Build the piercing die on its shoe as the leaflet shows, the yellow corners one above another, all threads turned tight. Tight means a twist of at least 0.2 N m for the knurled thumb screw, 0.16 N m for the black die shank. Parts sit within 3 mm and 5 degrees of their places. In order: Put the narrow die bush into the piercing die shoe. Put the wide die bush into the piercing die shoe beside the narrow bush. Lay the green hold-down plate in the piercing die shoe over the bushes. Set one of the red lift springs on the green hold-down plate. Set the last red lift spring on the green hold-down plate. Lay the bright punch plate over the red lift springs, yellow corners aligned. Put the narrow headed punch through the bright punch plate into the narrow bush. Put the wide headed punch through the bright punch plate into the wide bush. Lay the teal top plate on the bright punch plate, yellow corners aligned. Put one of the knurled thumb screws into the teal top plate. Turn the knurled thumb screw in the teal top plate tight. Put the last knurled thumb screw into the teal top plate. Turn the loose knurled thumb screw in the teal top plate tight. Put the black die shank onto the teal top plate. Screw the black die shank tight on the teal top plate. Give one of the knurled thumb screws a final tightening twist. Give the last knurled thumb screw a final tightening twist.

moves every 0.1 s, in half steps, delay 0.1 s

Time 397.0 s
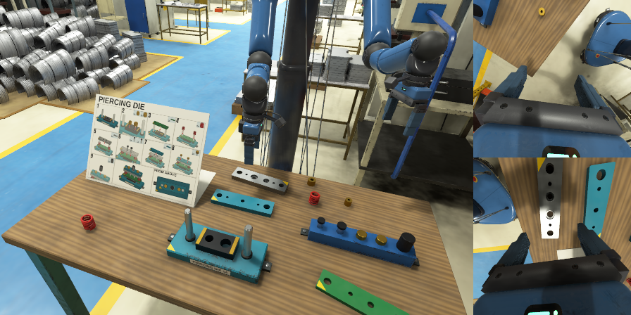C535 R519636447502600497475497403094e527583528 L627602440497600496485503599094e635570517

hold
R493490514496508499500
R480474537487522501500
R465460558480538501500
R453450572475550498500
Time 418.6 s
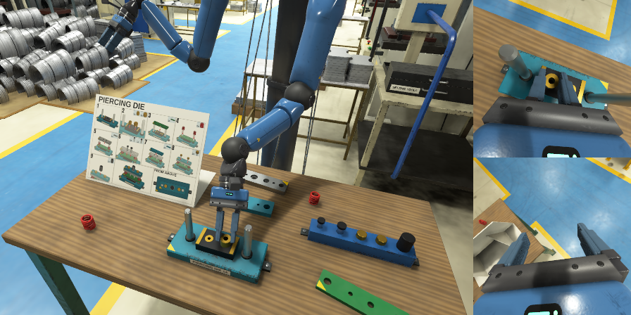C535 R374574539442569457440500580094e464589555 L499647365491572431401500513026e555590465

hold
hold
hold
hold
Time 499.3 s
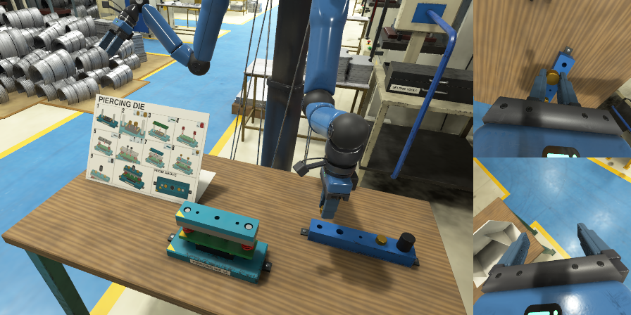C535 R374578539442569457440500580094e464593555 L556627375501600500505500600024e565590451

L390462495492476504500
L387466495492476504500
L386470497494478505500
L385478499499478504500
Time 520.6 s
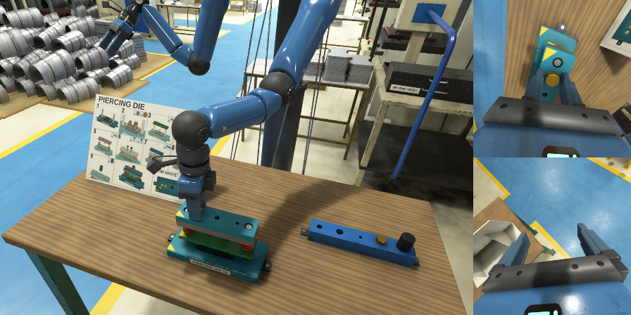C535 R374578539442569457440500580094e464593555 L482629373501600500517499599034e532573435

hold
L500498500
hold
hold
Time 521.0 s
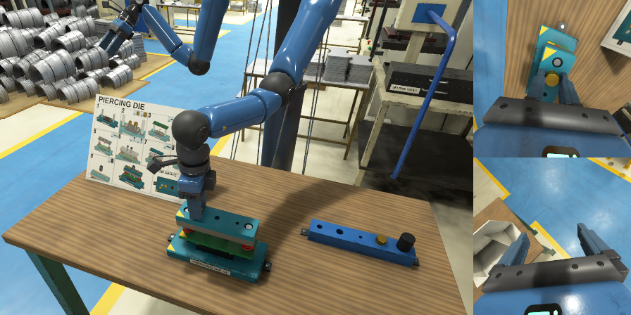C535 R374578539442569457440500580094e464593555 L482629373501600500517500599025e532573435

hold
hold
L500498500502526501500
L500498500502574501500
L500498500502606501500
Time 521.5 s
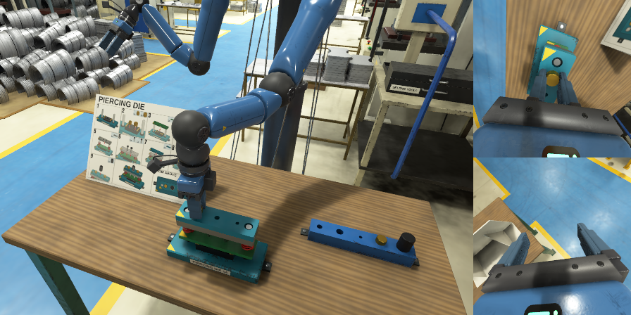C535 R374578539442569457440500580094e464593555 L482629373501600500533500594024e532573435

L500498500502614501500
L499498502502616501500
L499498502502616501500
L499498502503616499500
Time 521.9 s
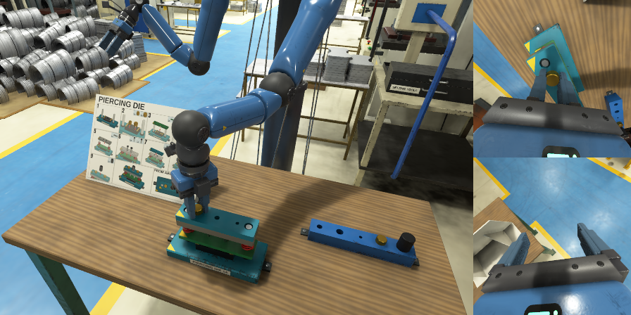C535 R374578539442569457440500580094e464593555 L482629373500600499594500535024e532573435

L499498502503616499500
L499498502503616499500
L499498502501616498500
L499498502500616500500
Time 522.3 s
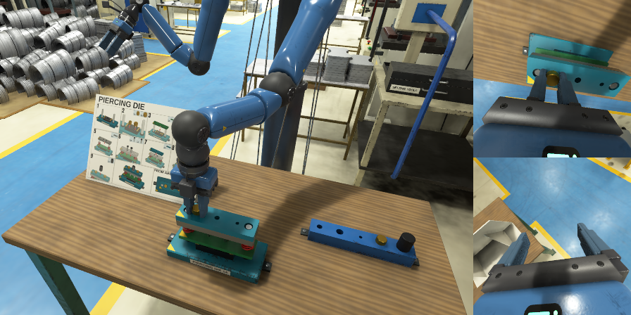C535 R374578539442569457440500580094e464593555 L481629373500600500586500449024e532573435

L501498503500616500500
L501498503501616498500
L501498503501616498500
L501498503500616500500
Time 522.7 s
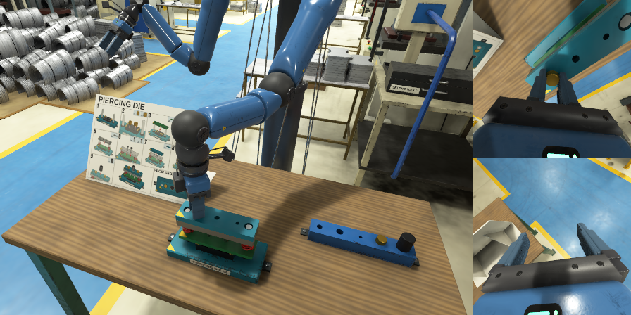C535 R374578539442569457440500580094e464593555 L481629373500600500515500401024e532573435

L501498503502616501500
L501498503503616499500
L502498501500616500500
L502498501500618500500
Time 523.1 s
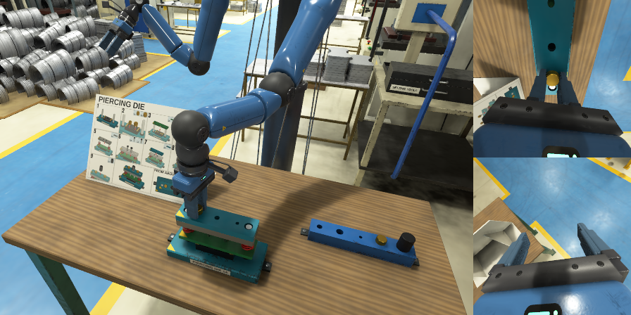C535 R374578539442569457440500580094e464593555 L481629374500600500432500427024e532574435

L502498501501616498500
L502498501501616498500
L502498501501616498500
L502498501501590498510
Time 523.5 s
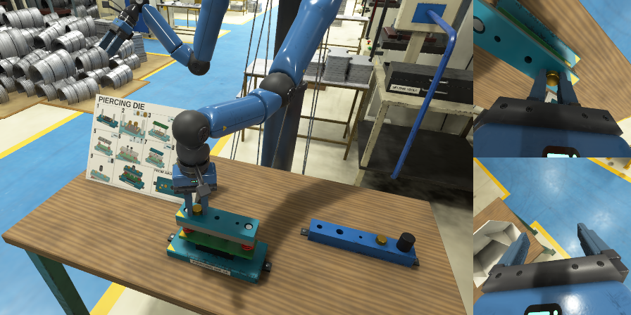C535 R374578539442569457440500580094e464593555 L481629374500600500400500507024e532574436

L500498500501542498500
hold
hold
hold
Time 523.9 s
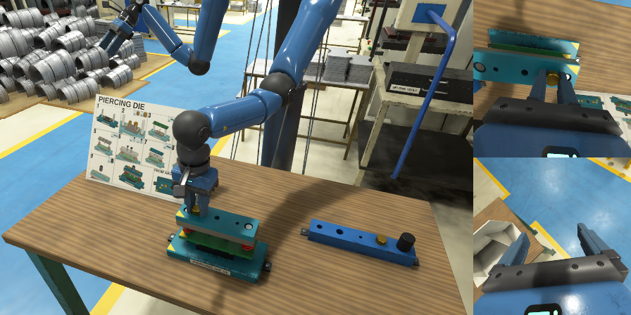C535 R374578539442569457440500580094e464593555 L481629374500600500407500536031e532574435

hold
L502500501500474500500
L502500501500426500500
L500500500500396500500
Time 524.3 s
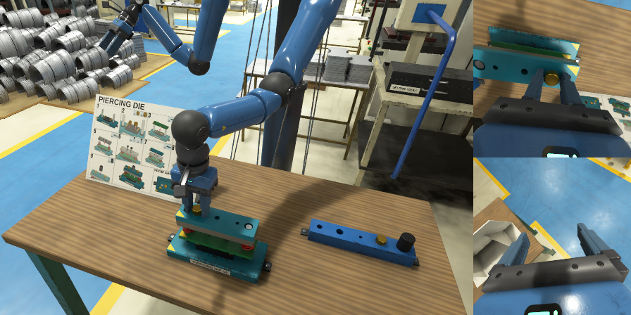C535 R374578539442569457440500580094e464593555 L481629374500600500402500521034e532574435

L498500499500386500500
L500500500500384500500
L500498500498386499500
L500500500498386499500
